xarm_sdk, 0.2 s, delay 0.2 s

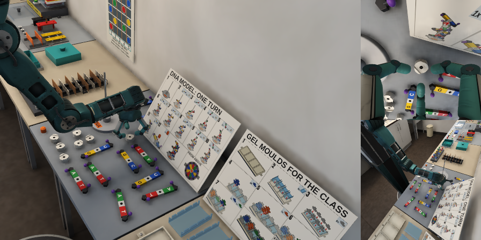R 503 91 34, 0 0 -100, -23 -97 0, 46, tips 0 -31 136, 27 16 136, -27 16 136. Base. Camera -36 -939 1016, 48 63 -61, 83 -56 8
arm.set_servo_cartesian([502.6, 91.0, 34.2, 180.0, 0.3, -13.3])
arm.set_gripper_position(264)
arm.move_thumb(0.0, -31.5, 136.4)
arm.move_index(26.9, 15.5, 136.2)
arm.move_middle(-27.0, 15.6, 136.2)
base.move(0.0, 0.0, 0.0)

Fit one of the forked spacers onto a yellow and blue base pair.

arm.set_servo_cartesian([506.3, 90.8, 13.3, 180.0, 0.3, -12.8])
arm.set_gripper_position(260)
arm.move_thumb(0.0, -30.5, 136.4)
arm.move_index(26.2, 15.0, 135.9)
arm.move_middle(-26.3, 15.0, 135.9)
base.move(0.1, 0.0, 0.0)
